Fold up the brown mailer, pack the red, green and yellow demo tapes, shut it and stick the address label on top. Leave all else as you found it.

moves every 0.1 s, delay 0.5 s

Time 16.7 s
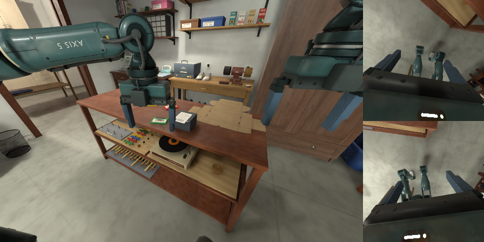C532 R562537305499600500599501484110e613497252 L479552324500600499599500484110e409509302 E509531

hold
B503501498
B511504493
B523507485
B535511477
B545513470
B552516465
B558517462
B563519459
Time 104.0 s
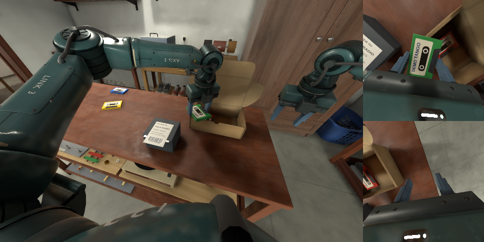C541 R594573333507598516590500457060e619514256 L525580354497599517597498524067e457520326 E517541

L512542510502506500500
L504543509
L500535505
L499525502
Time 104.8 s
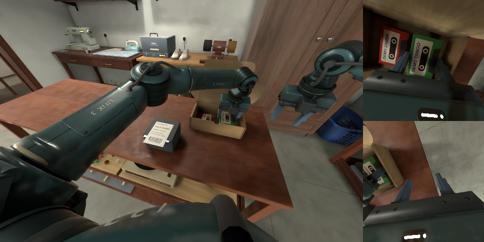C541 R594573333507598516590500457060e619514256 L555599362505597523597500477067e484537321 E517541

hold
L500497500
L499485500
L498470499
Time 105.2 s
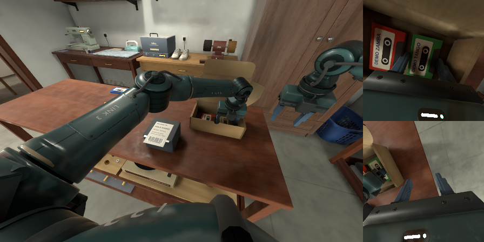C541 R594573333507598516590500457060e619514256 L555604362505597523597500477076e484538321 E517541

L496454497
L491447496500498500512e487466500
L473458499498491499500
L454477504496484498500
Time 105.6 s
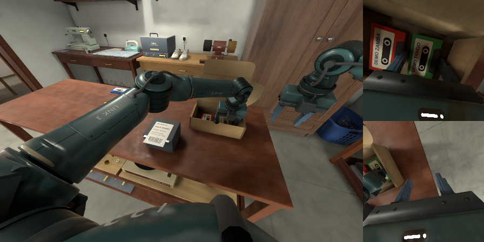C541 R594574333507598516590500457060e619514256 L555603362505597524597500477080e483537321 E517541

L442494509495479498500
L437501510495476498500
L436505510496475499500
L437505510496475499500
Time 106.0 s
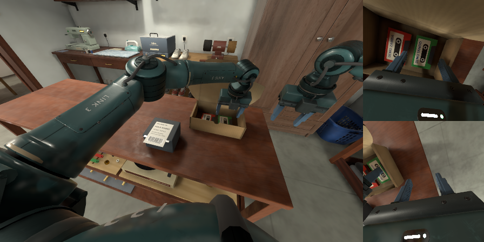C541 R594574333507598516590500457060e619514256 L552584361505597524598500479089e477525323 E517541

L437505510496475499500
L437505510496475500500
L437505511497475500500
L437505510497476500500e458500492
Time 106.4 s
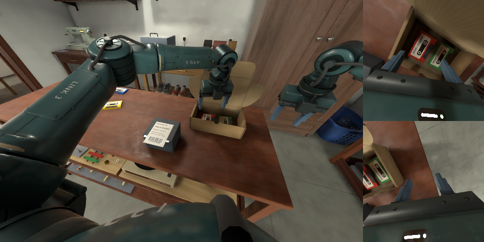C541 R594574333507598516590500457060e619514256 L528581364502598519599496510092e454522327 E517541

L436505510497476501500e461500490
L438504510498476501500e464502489
L437504511498475502500e468503489
L437504510498475502500
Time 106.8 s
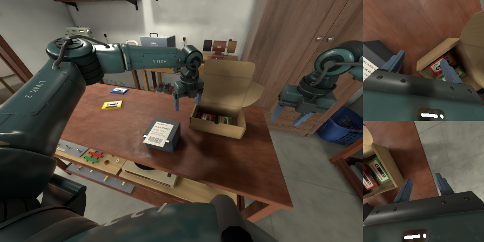C541 R594574333507598516590500457060e619514256 L501583368496599513589497546092e434523327 E517541

L437504510499475502500
L437504510500475503500
L437504510500475503500
L437504510500476503500
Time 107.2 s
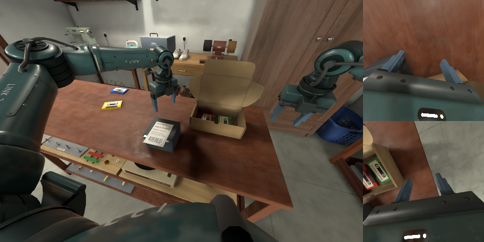C541 R594574333507598516590500457060e619514256 L475585373492599508567499574092e419524322 E517541

L436504510500476503500
L437504510500476504500
L438504510501476504500e493502495
L437505510501476505500
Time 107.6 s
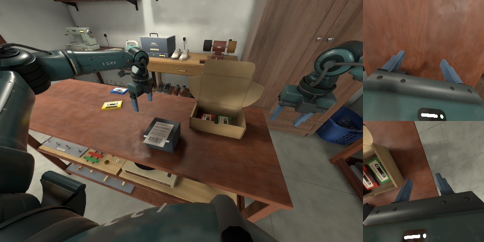C541 R594574333507598516590500457060e619514256 L448587377487599503536502593092e408526317 E517541

L437504511502476505500
L442504510502477505500
L464502506501486503500
L487500502500495502500
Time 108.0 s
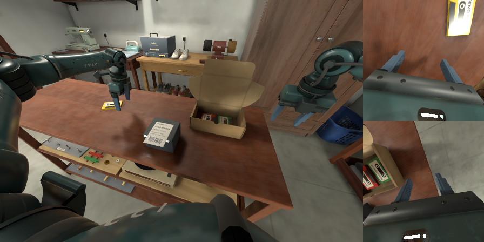C541 R594574333507598516590500457060e619514256 L418589382482598496496503600092e402529314 E517541

hold
hold
hold
hold
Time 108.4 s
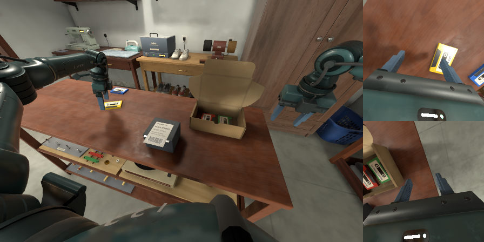C541 R594574333507598516590500457060e619514256 L396590386478597492467501594092e404531316 E517541

B499502498
B498508492
B497517483
B495525475
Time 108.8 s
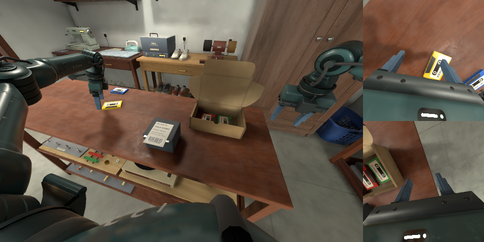C541 R594574333507598516590500457060e619514256 L395590386477597491466500594092e404531316 E517541

B494529470
B494530469
B495528471
B496523477
B498515484
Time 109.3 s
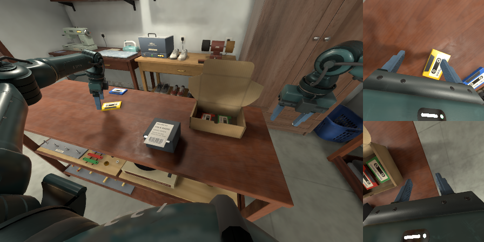C541 R594574333507598516590500457060e618514255 L395590386477597491466500594092e403531317 E517541

L501500500 B499507493
hold
hold
hold
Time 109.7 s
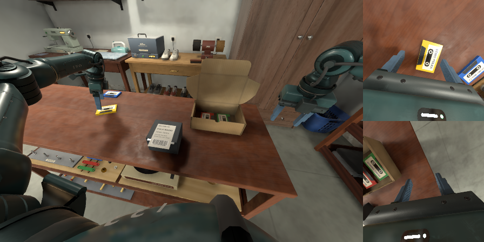C541 R594574333507598516590500457060e619514255 L395590386477597491466500594092e404531317 E517541

hold
hold
L498516502500500500496
L496532504
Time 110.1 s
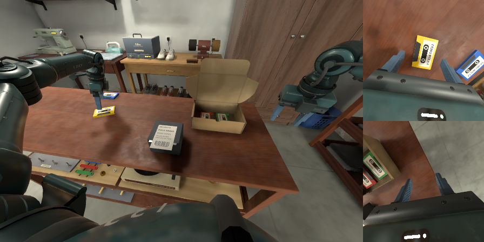C541 R594574333507598516590500457060e619514256 L395590386477597491466500594092e404531316 E517541

L496536503
L498527502501500500467
L499515501
L500506500
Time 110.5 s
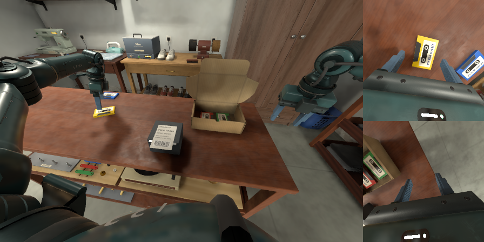C541 R594574333507598516590500457060e619514256 L395592386477597491466500594088e405532316 E517541

hold
hold
hold
hold
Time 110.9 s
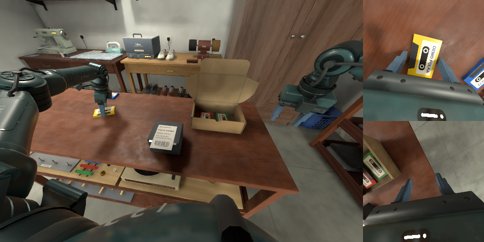C541 R594574333507598516590500457060e619514256 L394604387477597492466500594068e406538318 E517541

hold
L500498500
L503484501
L510470500500503499500
L530471497499512497500
L549482493498520496500
L561489491498525495500
L564491490498527495500
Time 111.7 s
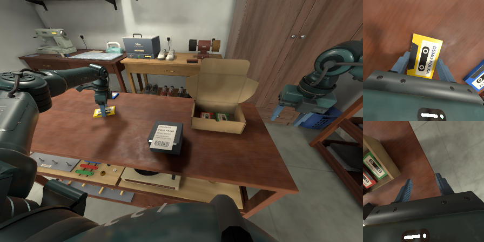C541 R594574333507598516590500457060e619514256 L394604387477597492466500594067e406536317 E517541

L564491489498528495500e505489501
L565491489499528495500
L565492490500527496500
L564492490500527497500
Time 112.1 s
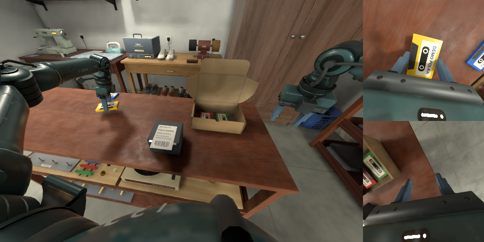C541 R594574333507598516590500457060e619514256 L412593385480598496490502600067e403531315 E517541

L564492490500527497500
L564492489500528497500
L564492489501528498500
L564491490502527498500e529492511
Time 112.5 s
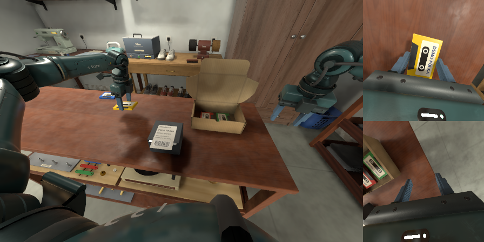C541 R594574333507598516590500457060e619514256 L436590381485599501526503597067e406528317 E517541

L564491490502527498500e532492511
L564491490502528499500e535493510
L563492489503528499500e538495510
L563492489503527500500e540496508
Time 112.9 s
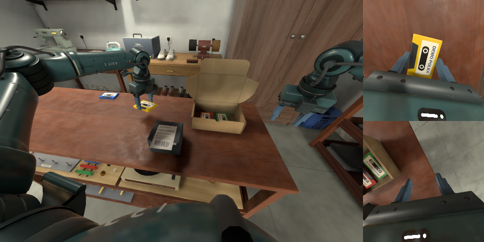C541 R594574333507598516590500457060e619514256 L463586376491599506562501578067e416526321 E517541

L564491490504527500500e543496506
L564491490504527500500
L563491490504527501500
L563492489505527502500
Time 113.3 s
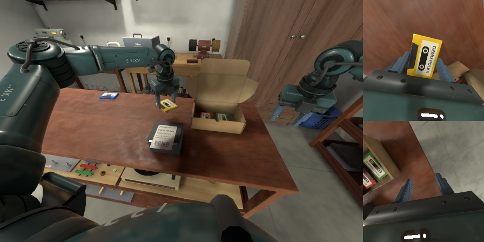C541 R594573333507598516590500457060e619514256 L490583372496599512588498547067e431523326 E517541

L563492489506527502500
L559492490505525501500
L537494494503516501500
L513498498
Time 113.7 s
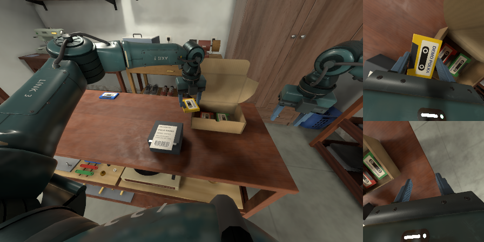C541 R594574333507598516590500457060e619514256 L520578367502598518600497504067e450521327 E517541

hold
hold
hold
hold
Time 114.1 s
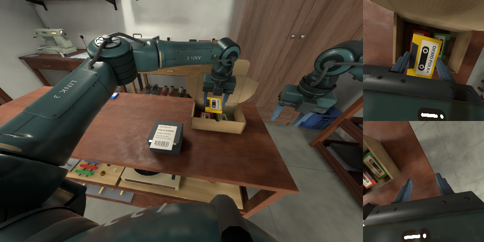C541 R594574333507598516590500457060e619514256 L543576362507597522596500470067e469522325 E517541

hold
L499499501
hold
hold
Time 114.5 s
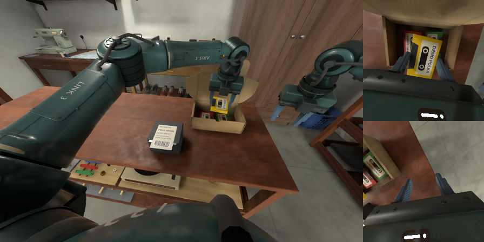C541 R594573333507598516590500457060e619514256 L543575363507597523595500470067e469522325 E517541

L500500500
hold
B501498502
B502492508
B504483516
B506476524
B508471529
B509470531
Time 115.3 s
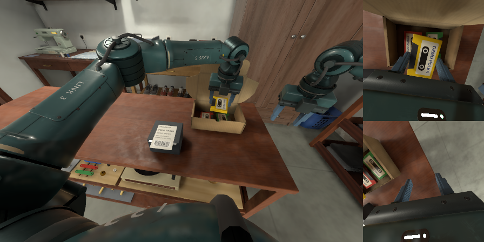C541 R594573333507598516590500457060e619514256 L543575363507597523595500470067e469522325 E517541

B508471529
B507476524
B505483517
B502492509
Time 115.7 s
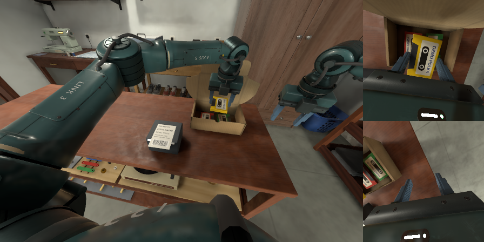C541 R594573333507598516590500457060e619514256 L543575363507597523595500470067e469522325 E517541

hold
hold
hold
hold
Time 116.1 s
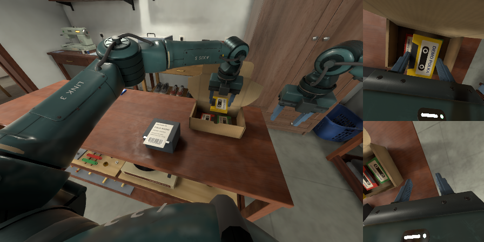C541 R594574333507598516590500457060e620514257 L543575363507597523595500470067e469522325 E517541

hold
R497496505503518509497 L502522501
R495491510507536518500 L504544502
R495489512507544522500 L504554504
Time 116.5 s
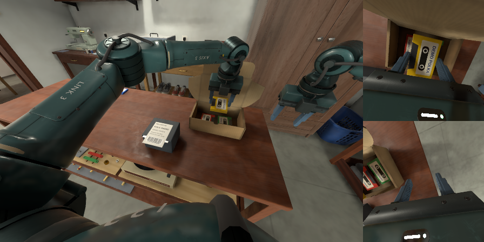C541 R594573333507598516590500457060e619514256 L543575363507597523595500470067e469522325 E517541

R494489512505543523500e505502493 L502545505
R493489512502542525500e504501494 L501535504
R494489512500543526500 L501524502
R494489512498542527500 L500512500
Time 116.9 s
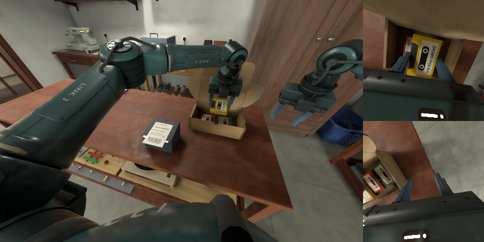C541 R593572335499598520576513436057e620515255 L544584363507597523595500470067e470526325 E517541

R494489512496541528500 L499504500501500500513
R494490512494540529500
R494490512492538529500e502502497 L500501500500500500500
R494488512490537531500e501501498 L500486499
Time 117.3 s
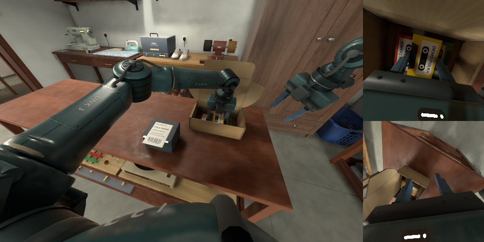C541 R590567340481594530516533407057e622516252 L544600365507597523595500470067e471535326 E517541

R494488512489536532500 L499471498
R494490512487535533500 L498456496
R494490512485533533500 L494448494499497498467
R494490512483531534500 L478451500497487494500
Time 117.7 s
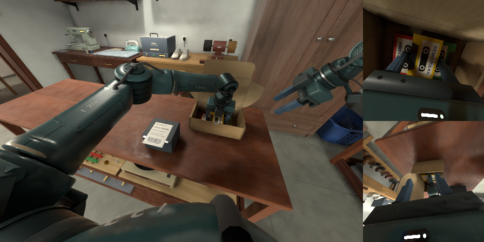C541 R587562345461583540444513418057e624518251 L544601365507597523595500470080e471535326 E517541

R493489512481529535500 L460461508494476489500
R493489512480527536500 L449470514492469487500
R493489512478526536500 L447473515491467486500
R494489512477524537500e499504505 L447474515490467487500
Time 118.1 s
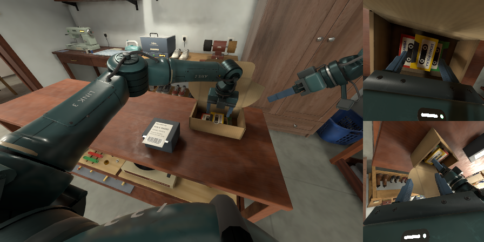C541 R585558350447571547417471452057e624520250 L543584363508597523596499471080e468527326 E517541

R493489512476521537500e498504506 L447475515488467487500
R494490512475519537500e498507507 L448475516487466487500
R494490512474517538500e498509507 L451474518486465487500
R493489511473515539500e497507509 L467476525484463488500
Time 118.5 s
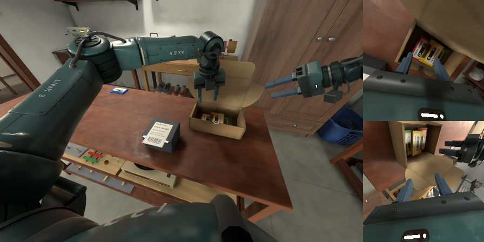C541 R582553355435554553436423499057e625523252 L524570368516597518597481513047e447521327 E517541

R494490511473512538500e497509509 L488480532483463488500
R495491511475509535500e497510508 L513489533486470491500
R495492510477507532500e496507510 L530496530490478494500
R494491510476505532500e495507510 L531500522493486496500
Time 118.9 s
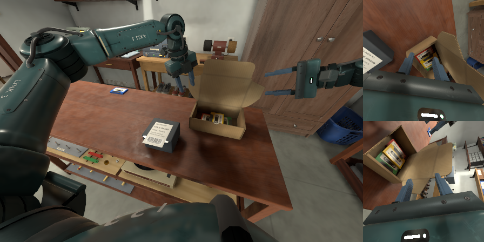C541 R580548360425535557490410542057e624526255 L502559375527596512574472561047e428520325 E517541

R495490511473503535500 L518501512497493498500
R495491509477502531500
R497495504488501517500
R499499501
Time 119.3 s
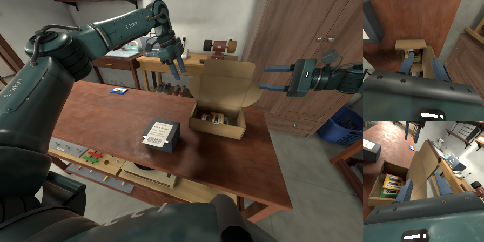C541 R577544365420515558539440569057e622529259 L505553388536593505536481591047e441520327 E517541

hold
hold
R491500503500497499500 L504510500
R483500506500494500500 L508520501
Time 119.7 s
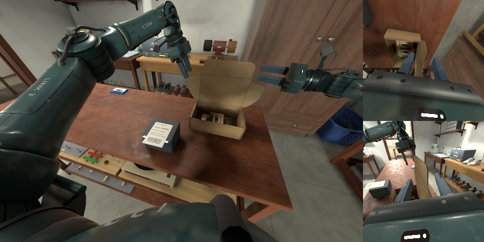C541 R576541368419500558557483580057e621532262 L509554391538592505529483594047e448520327 E517541

R478500509500493500500 L510526501
R480500507500493500460 L510523500500500500460
R488500502500493500460 L505514494500500500460
R496501497500494499460 L499505489500500500460
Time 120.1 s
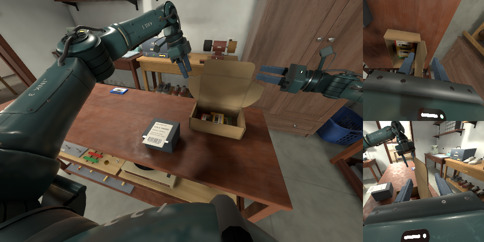C541 R575541369418500557556483581057e620533263 L510555391538592505529482594047e448521328 E517541

R500500494500495499460 L497500490500500500466
R500499494500495500462
R500500495499494500500
R500501495499494500500
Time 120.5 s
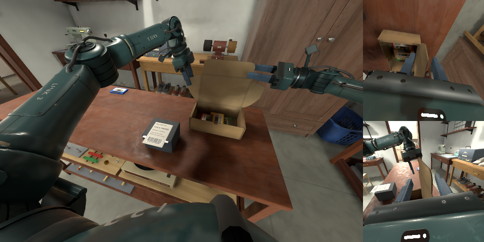C541 R567541371412500548547483586048e614533270 L513564390538593505530483594034e448525328 E517541

R500500494500494500500
R501500494500494500500
R501500495500495501500
R501500495504496500500
